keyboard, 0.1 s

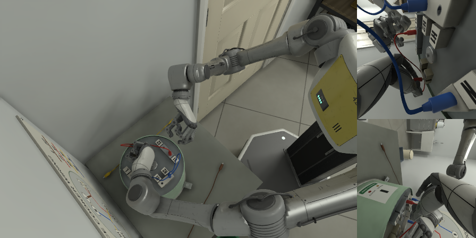R -32 872 350, -54 54 -64, 76 -1 -65, 13, tips 16 30 122, 18 71 124, 6 47 80, -11 44 71. L -188 891 320, -68 51 53, -60 4 -80, 0, tips 18 -42 121, 19 -62 123, 7 -47 70, -11 -45 62. Base. Camera 1820, -2 90 45, 100 2 0

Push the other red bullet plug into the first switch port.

R> x1 L> f1
